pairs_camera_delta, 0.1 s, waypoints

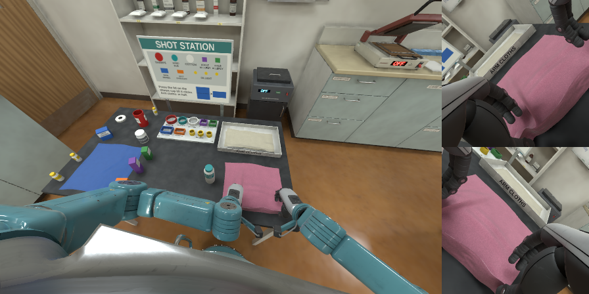R 220 222 552, 0 60 80, 7 -80 60, 36, tips 15 21 124, 21 73 125, 4 72 125. L 53 211 566, 0 60 80, -22 78 -58, 36, tips 15 -21 124, 21 -72 125, 4 -71 125. Base. Camera 608, 0 -63 -78

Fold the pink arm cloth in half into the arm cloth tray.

R: position x=-1 y=+0 z=-1 rotation rx=+0.2 ry=-0.2 rz=+0.0 grip=+1 thumb thumb_x=+0 thumb_y=+0 thumb_z=+0 index index_x=+0 index_y=+0 index_z=+0 middle middle_x=+0 middle_y=+0 middle_z=+0 | L: position x=+0 y=+0 z=+0 rotation rx=-0.1 ry=+0.4 rz=-0.3 grip=+1 thumb thumb_x=+0 thumb_y=+0 thumb_z=+0 index index_x=+0 index_y=+0 index_z=+0 middle middle_x=+0 middle_y=-1 middle_z=+0 | base forward=+0 left=+0 turn_left=+0.0
